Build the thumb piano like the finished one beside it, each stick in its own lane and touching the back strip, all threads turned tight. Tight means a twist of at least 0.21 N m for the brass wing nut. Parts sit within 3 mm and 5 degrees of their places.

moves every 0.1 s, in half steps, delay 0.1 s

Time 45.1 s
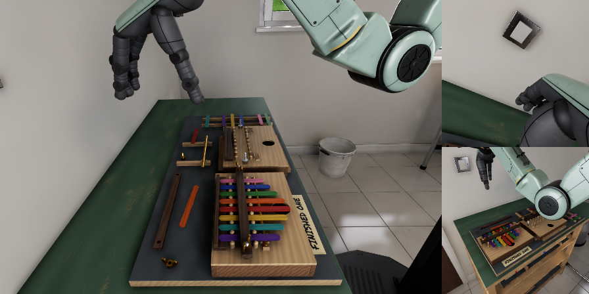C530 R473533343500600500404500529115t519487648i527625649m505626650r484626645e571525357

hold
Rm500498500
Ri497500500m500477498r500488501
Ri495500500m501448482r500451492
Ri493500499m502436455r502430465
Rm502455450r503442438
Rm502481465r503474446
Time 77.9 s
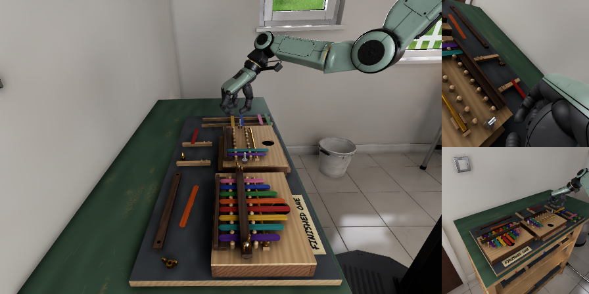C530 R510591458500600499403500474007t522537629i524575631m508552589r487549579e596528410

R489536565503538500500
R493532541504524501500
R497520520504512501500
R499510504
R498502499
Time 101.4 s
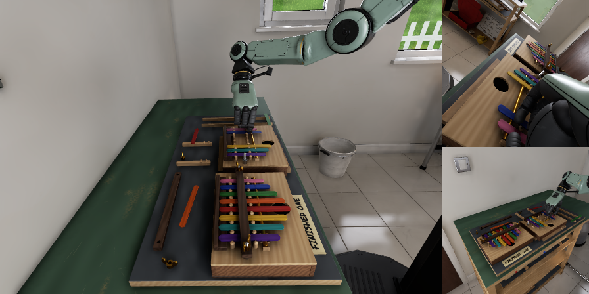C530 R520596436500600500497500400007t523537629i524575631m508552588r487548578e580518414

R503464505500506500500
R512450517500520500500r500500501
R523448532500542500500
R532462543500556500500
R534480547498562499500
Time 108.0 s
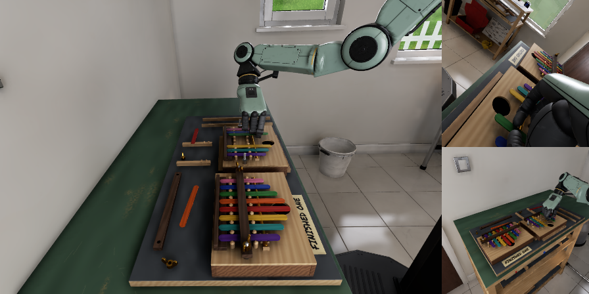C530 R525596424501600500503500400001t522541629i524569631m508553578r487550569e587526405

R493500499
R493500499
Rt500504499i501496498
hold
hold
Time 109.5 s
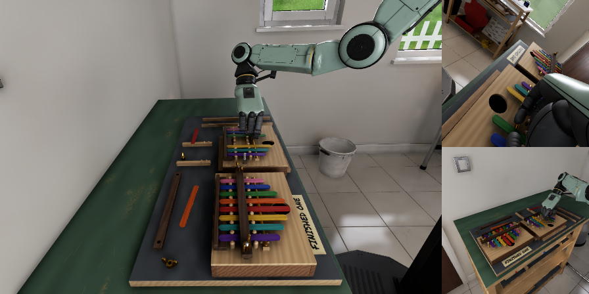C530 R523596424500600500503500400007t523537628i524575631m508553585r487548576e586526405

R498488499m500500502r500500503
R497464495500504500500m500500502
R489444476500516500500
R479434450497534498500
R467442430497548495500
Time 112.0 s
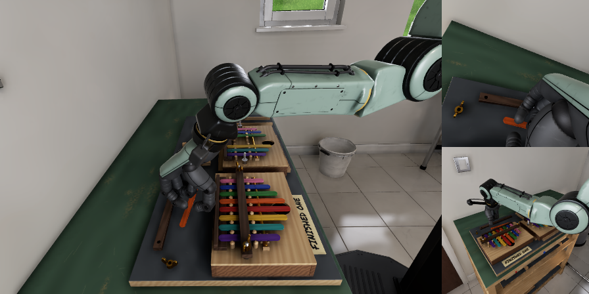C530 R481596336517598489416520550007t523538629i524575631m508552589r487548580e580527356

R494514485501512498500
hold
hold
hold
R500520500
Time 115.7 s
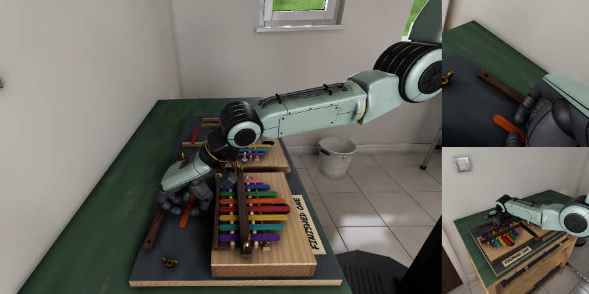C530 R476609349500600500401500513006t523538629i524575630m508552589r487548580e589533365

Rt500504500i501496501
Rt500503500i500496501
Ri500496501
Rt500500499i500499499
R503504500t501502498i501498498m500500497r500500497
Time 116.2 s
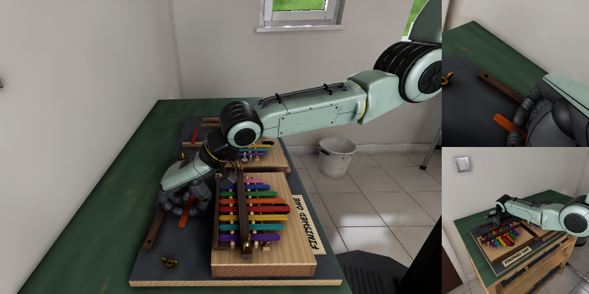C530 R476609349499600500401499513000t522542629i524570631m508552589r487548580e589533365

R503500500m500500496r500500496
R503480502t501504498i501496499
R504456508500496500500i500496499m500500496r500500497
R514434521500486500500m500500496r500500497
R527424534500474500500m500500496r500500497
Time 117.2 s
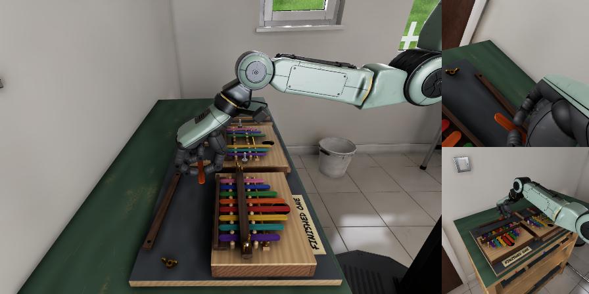C530 R488587365499600500403499474001t522541629i524569631m508553578r487550571e603538375

R553484571500450497500
R555490575500448497500
R557494579500446497500
R560498582500442497500
R562504583500440497500
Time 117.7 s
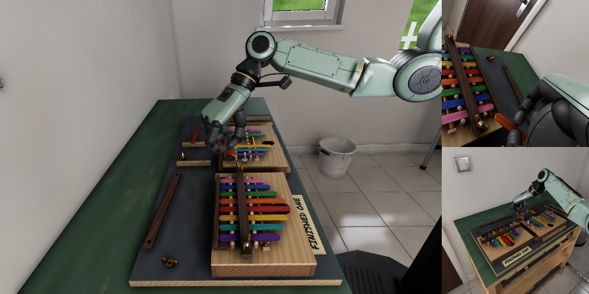C530 R503583385499600500427499432001t522541629i524569631m508554578r487550569e603537383

R562510586501440498500
R562512586501442498500
R563516584500442497500
R558520577501444496500
R552522570501452496500
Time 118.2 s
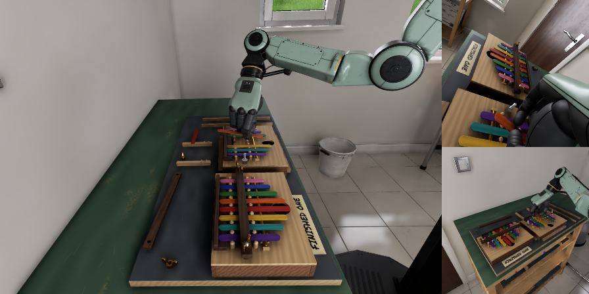C530 R519586405498600500469499405001t522541629i524569631m508554578r487550569e598535393

R538524551501464496500
R525522533501476498500
R513516518501486498500
hold
hold
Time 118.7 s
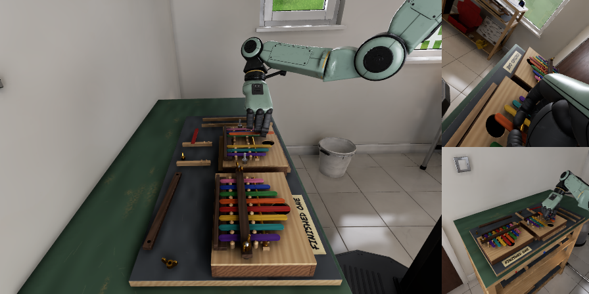C530 R528592418499600499500499400001t522541629i524569631m508554578r487550569e593531400

hold
R502506501501496498500
R503514502501494498500
R502516501500496500500
R500516500
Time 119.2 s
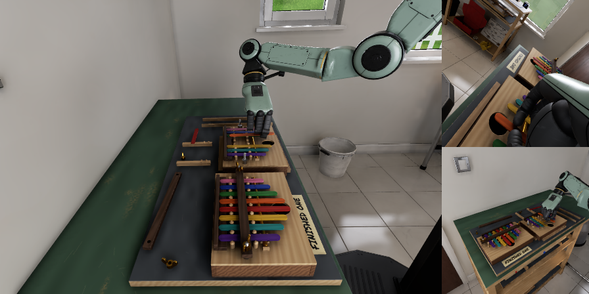C530 R528593418500600500502500400001t522541629i524569631m508554578r487550569e593531400

R497510500
R494506501
R493504499
R492502501t500503499i501496498
R492500501
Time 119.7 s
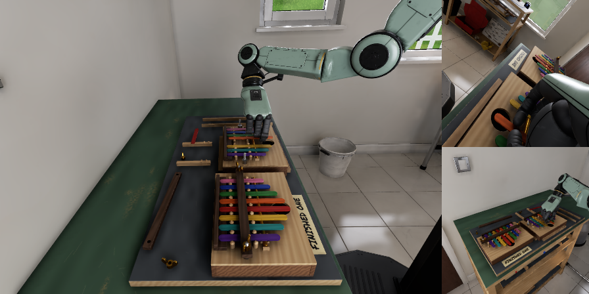C530 R527596418500600500503500400001t522541629i524569631m508554578r487550569e591530400

R494498501
hold
R500500500
hold
hold
Rt500503499
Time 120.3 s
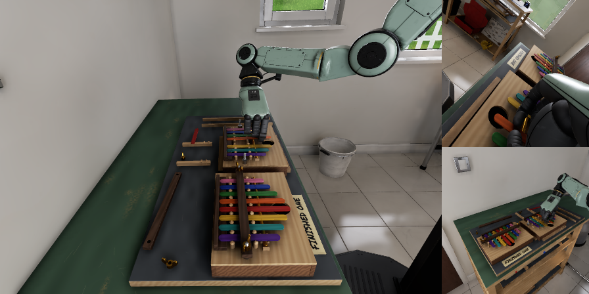C530 R526596418500600500503500400001t522541629i525569631m508554578r487550569e590529401

Rt500501500i500499500
Rt500499500i500501500
hold
Rt500498500i500502500
Rt500496500i499505500m500499505r500499504
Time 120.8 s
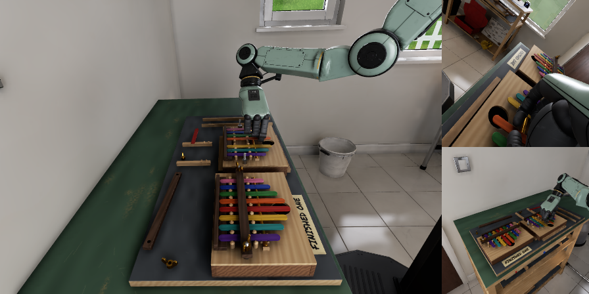C530 R526596418500600500503500400002t522540629i525569631m508554578r487550569e590529401

Rt500497500i499505500m500500507r500499507
Rm500500507r500498507
R498496499m500500506r500499506
R497478500500502500500m500499505
R490458502500508500500m500500502r500500502
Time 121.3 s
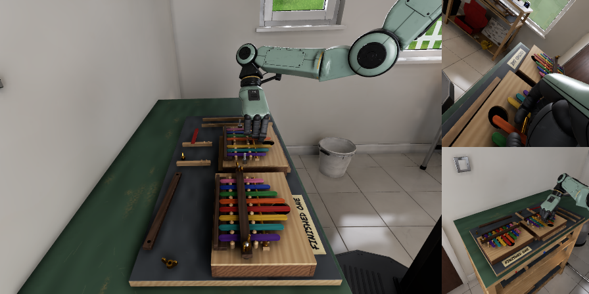C530 R526595418500600500503500400008t522537629i524575631m508553587r487548578e590529401

R471448507500524500500m500500502r500500501
R452446512498540499500
R439462518496552499500
R430480521496556499500
R430496521496558499500
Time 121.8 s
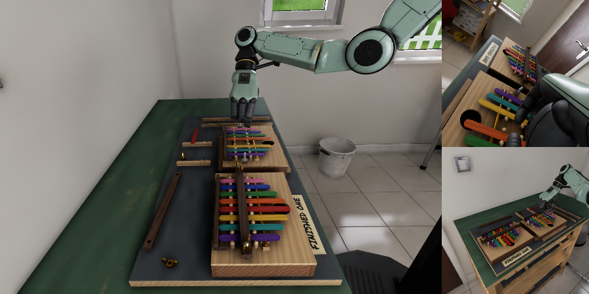C530 R514583421501600498469499405008t522537629i524575631m508552590r487548579e588527404

R429504518497560500500
R431510519497560500500
R431516519498558499500
R431522519498558499500
R428526519498560499500
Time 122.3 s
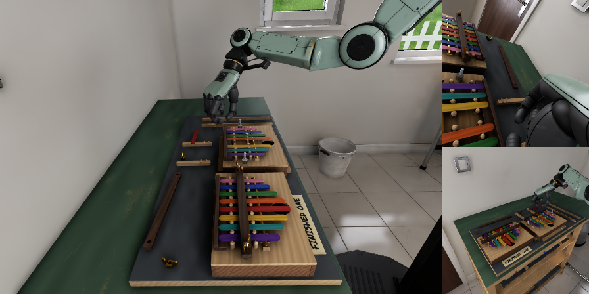C530 R495585427502600494423498436008t522537629i524575631m508552590r487548579e584525405

R428530519500560500500
R431532519500558500500
R435536517498554499500
R441538517500550497500
R457536512501538498500
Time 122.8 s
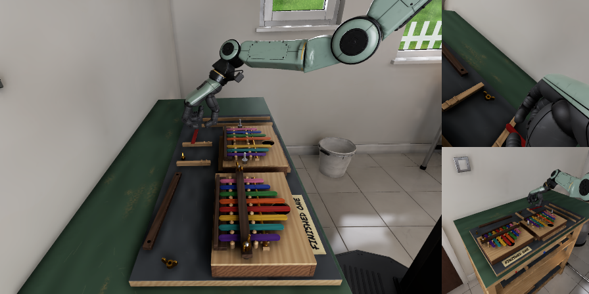C530 R478593431501600491402499480008t522537629i524575631m508552590r487548579e578522404

R474528507502522501500
R489518501502510501500
hold
hold
hold
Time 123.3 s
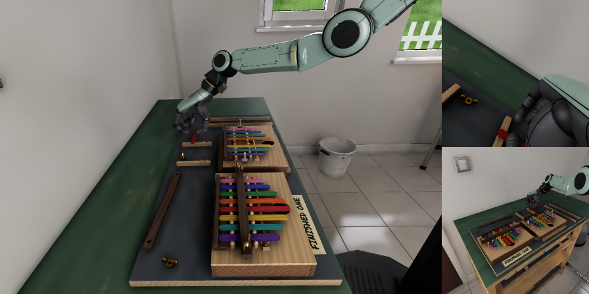C530 R471599433501600490400501500008t522537629i524575631m508552590r487548579e574518404

R500518500
R499534502502500501500
R500536500
R500528500
R500514500
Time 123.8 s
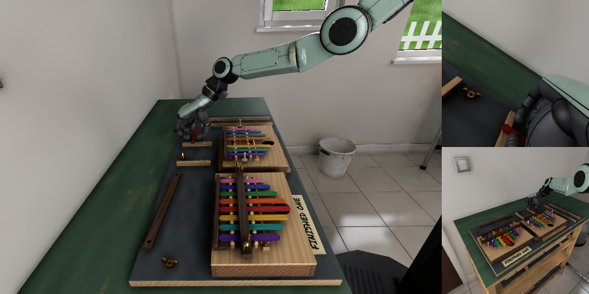C530 R471605433500600491400500500008t522537629i524575631m508552590r487548579e572517405

R500504500
hold
Rt500501499
Ri500499500
Rt500504500i500496501
hold
Rt500503500i500496500
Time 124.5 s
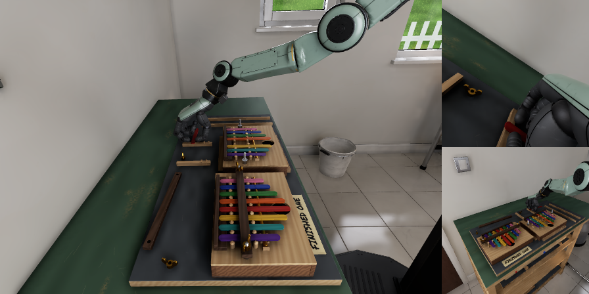C530 R471606433500600491400500500004t522539629i524573630m508552590r487548579e571516406

Rt500503500i501495500
Rt500503500i501495500
Rt500499500i500500501
Rt500501498i500499498m500500498r500500499
R501500498501498498500t500503498i500498498m500499496r500500496
R501484498t501504498i501496498
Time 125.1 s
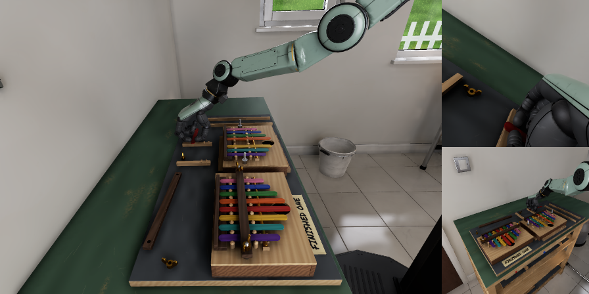C530 R471606433500600491400500500001t522541629i524569631m508552589r487548579e571516406

R504462498500496500500m500500496r500500496
R517446495502488501500m500500496r500500497
R528438494503478502500i500496499m500500496r500500497
R543438488504468501500m500500496r500501497
R557438484506456502500
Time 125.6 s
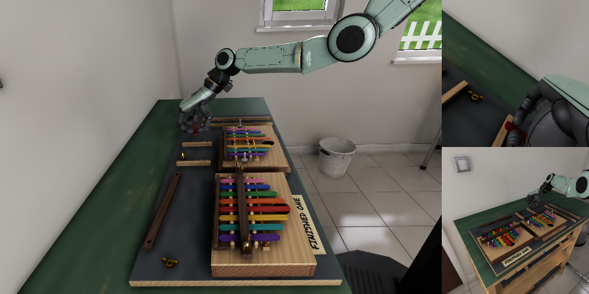C530 R475594432500600494401499487000t522541629i524569631m508552582r487548573e580523402

R561454482507452501500m500501497r500501498
R559472483507454501500
R546492488503462500500m500501498r500501498
R529508493501476498500
R514512496501488498500
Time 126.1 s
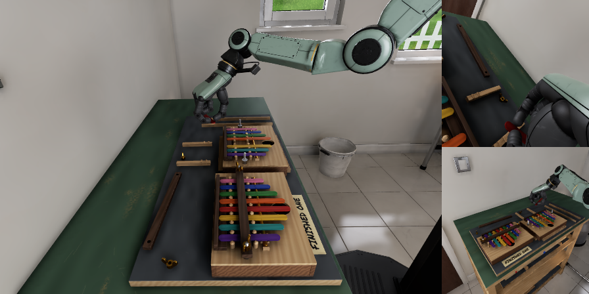C530 R490585428499600500413499451001t522541629i524569631m508553578r487550570e587528401

hold
R500500500498498499500
hold
hold
R500502500
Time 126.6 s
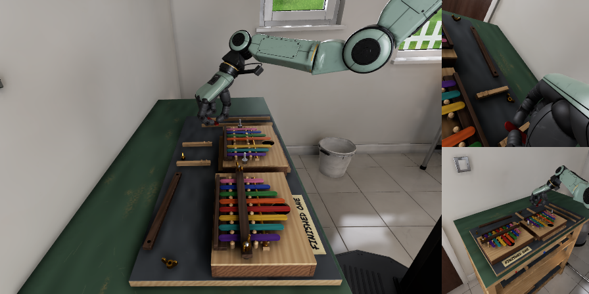C530 R491586428500600500415500447001t522541629i524569631m508553578r487550569e587527402

Re500488500
Re500474500
R500500500e497468500
Re497472500
R500498500e500478500
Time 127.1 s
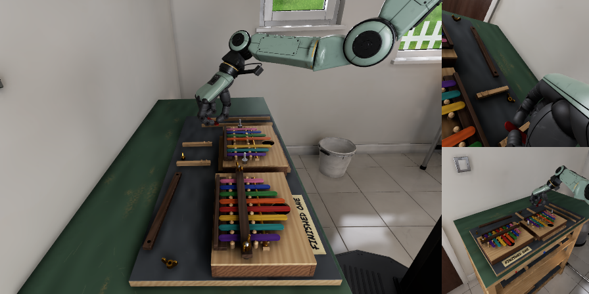C530 R491587428500600500415500447001t522541629i524569631m508553578r487550569e586521402

Re500486500
R500500500
hold
hold
hold
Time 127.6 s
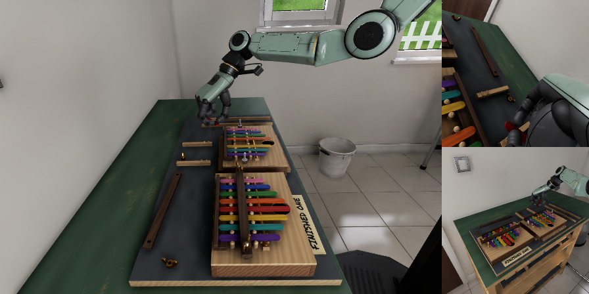C530 R491587428500600500415500447001t522541629i524569631m508553578r487550569e586519402

R518498494500488500500
R540498486500474500500
R560500479501460498500
R575502473501450498500
R582502471500444500500
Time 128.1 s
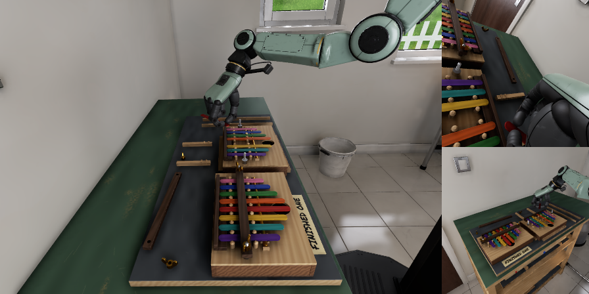C530 R501586424500600501430500429001t522541629i524569631m508553578r487550569e589521401

R585504471498440499500t500504499i501495498
R586504469500440497500
R586508469500440497500
R582510471500444497500
R574514475498450496500
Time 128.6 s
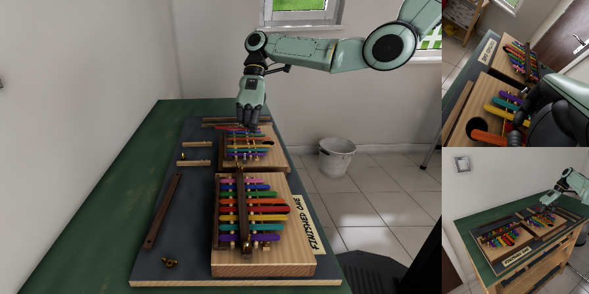C530 R524588416498600501478501403001t522540629i525568631m508553578r487550569e596525398

R553518481498462496500
R532520489500476497500
R515514494
hold
hold
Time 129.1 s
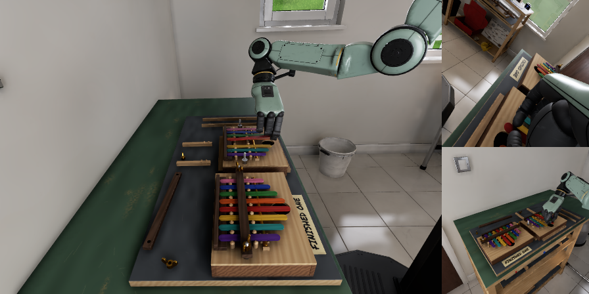C530 R535592412499600500502500400001t522540629i525568631m508553578r487550569e600527394

hold
R501506498500506500500
R500514497498514499500
R500516497
R498514499500504500500
R497510500
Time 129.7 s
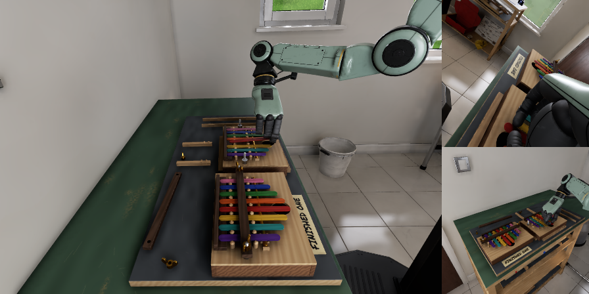C530 R535595412500600500496500400001t522540629i525568631m508553578r487550569e601528394

R494506501
R493502499
R493502499
R493500499
R493500499
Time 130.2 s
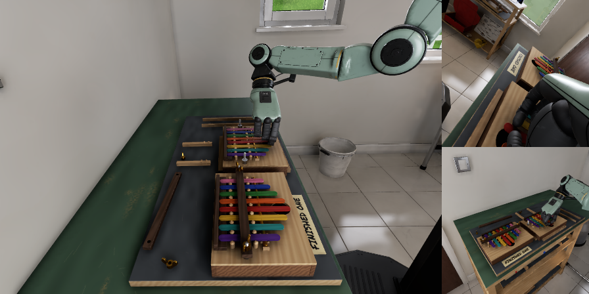C530 R533596412500600500495500400001t522540629i525568631m508553578r487550569e600527395

hold
hold
R499498502
hold
hold
hold
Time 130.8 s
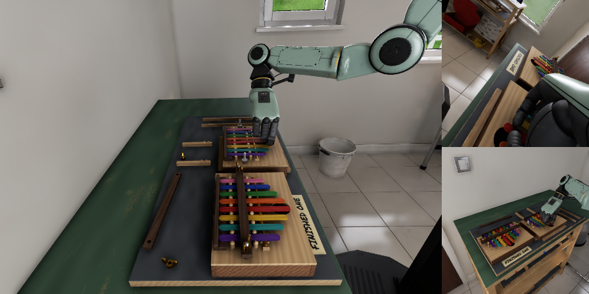C530 R533596412500600500495500400001t522540629i525568631m508553578r487550569e599527395

Rt500503499i500498499
Rt499500500i500499500
Rt500499500i500501500
hold
Rt501498500i500502500
Rt500496500i499506500m500499505r500499505
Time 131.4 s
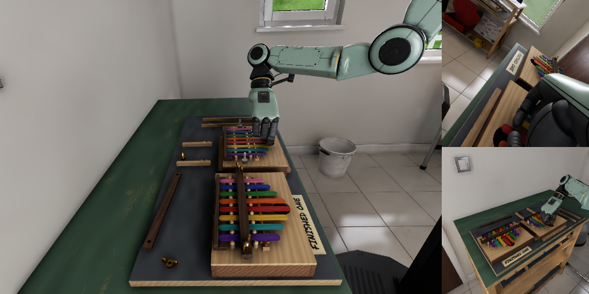C530 R532596412500600500495500400002t522540630i525568631m508553578r487550569e599527395

Rt500493500i499509499m500500507r500499507
Ri499509499m500500507r500499507
Rt500498499i499505500m499500506r500499505
Rm499500505r500499504
R498488499
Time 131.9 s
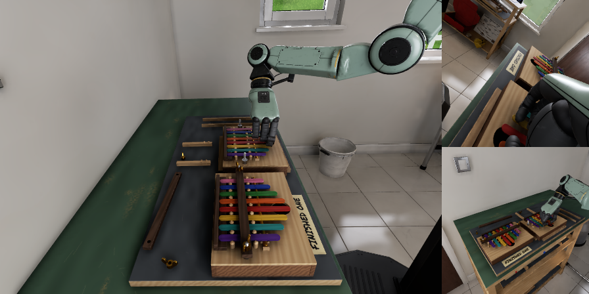C530 R532596412500600500495500400014t522533629i523579630m508553586r487549577e599527395

R494464495500504500500
R478446483500514500500
R456440465500530500500
R433450446500544500500
R417468434500554500500
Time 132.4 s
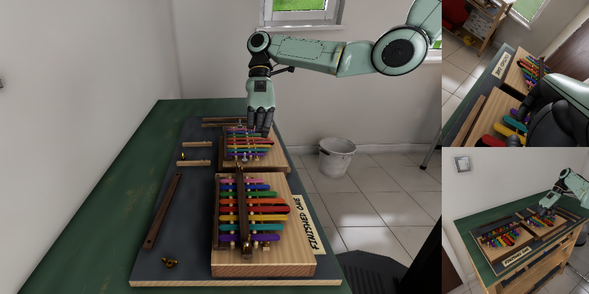C530 R525584407500600500479501402013t522534629i523579631m508553589r487548579e600528392

R408488429500560500500
R404502428499562502500
R405512427499564502500
R405520427500564503500
R408524429501560506500
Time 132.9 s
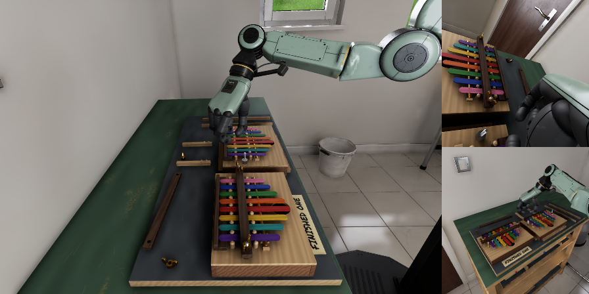C530 R500583387502600500429502430013t522534629i523579631m508553589r487548580e597528383

R413528433499556504500
R419530438500554503500
R424530442502550504500
R430532444502546504500
R434532448500544503500
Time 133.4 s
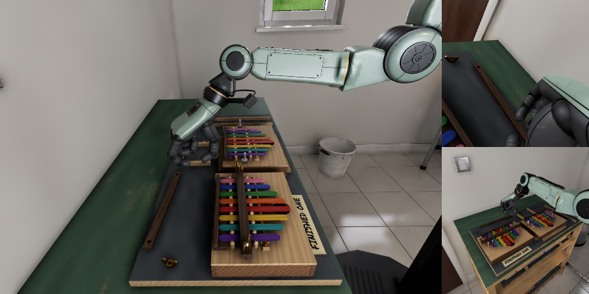C530 R479590371502600500405502470013t522534629i523579631m508553589r487548580e591526377

R438536453500542503500
R446536459502536504500
R459532468503526502500
R475524480502516501500
R489512491
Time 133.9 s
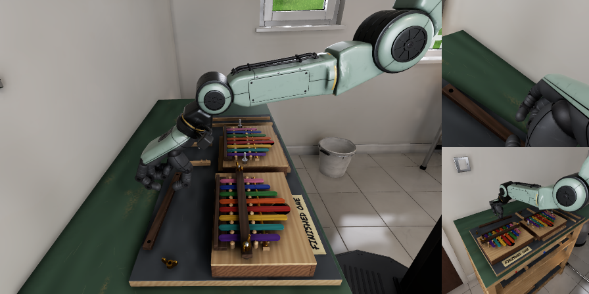C530 R464599359501600500400501505013t522534629i523579631m508553589r487548580e576519369

hold
hold
hold
hold
hold
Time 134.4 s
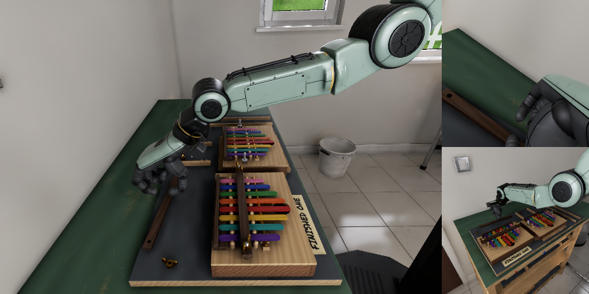C530 R462600357500600500400501508013t522534629i523579631m508553589r487548580e574517368

R499502502
hold
hold
hold
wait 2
Re507518501
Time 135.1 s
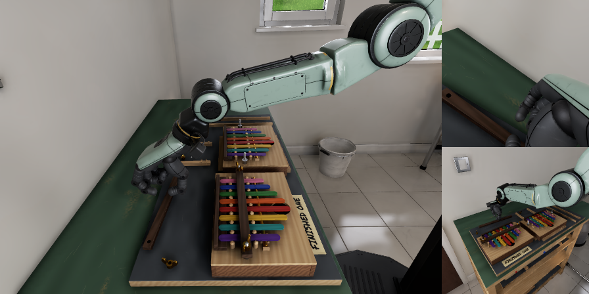C530 R462601358500600500400500508013t522534629i523579631m508553589r487548580e574517368

R502498501e510532500
Re512538502
R497496500e510538500
Re507542501
R500500500e507544501
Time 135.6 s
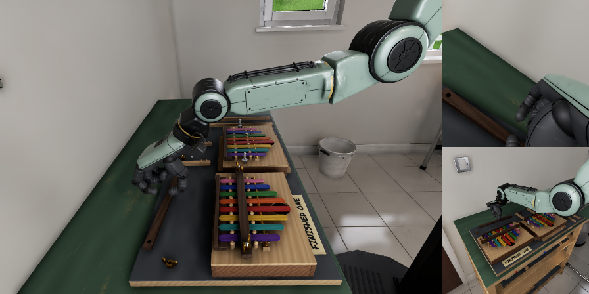C530 R462600358500600500400500508013t522534629i523579631m508553589r487548580e577527368

Re507542501
Re504536501
Re503530500
Re501526498
R500502500
